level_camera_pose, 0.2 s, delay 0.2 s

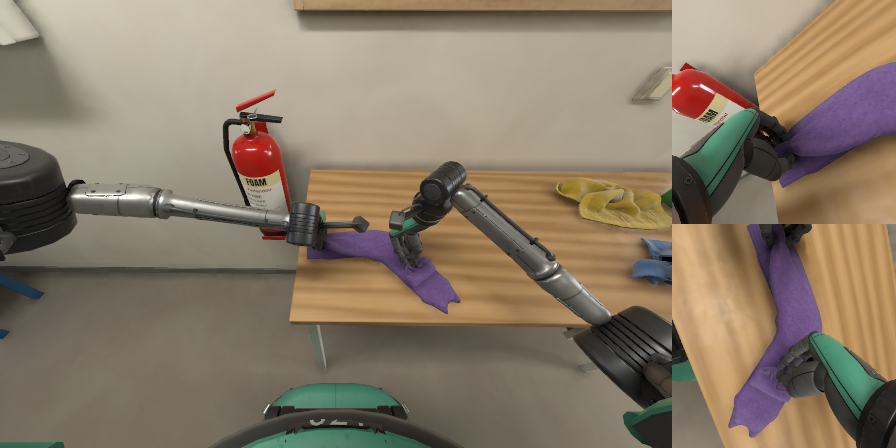R 179 460 281, 32 84 -43, -50 54 68, 0, tips 15 45 121, 20 58 126, 4 54 124, -13 51 122, -27 52 109. L -45 478 354, -1 100 1, 3 1 -100, 19, tips 15 -33 123, 21 -66 124, 4 -68 124, -12 -65 121, -28 -67 109. Base. Head 0 43. Camera 1315, 0 75 66, 100 0 0
R545615320532584457450554568000t500500500i500500500m500500500r500500500l500500500 L489620338499600501503501400019t500500500i500500500m500500500r500500500l500500500 B500500500 E500500

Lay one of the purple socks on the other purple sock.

R545615320532584457450554568005t500491503i501500499m500504501r500508500l500507500 L489618338499600501503501400023t500503502i500499501m500501500r500502500l500502500
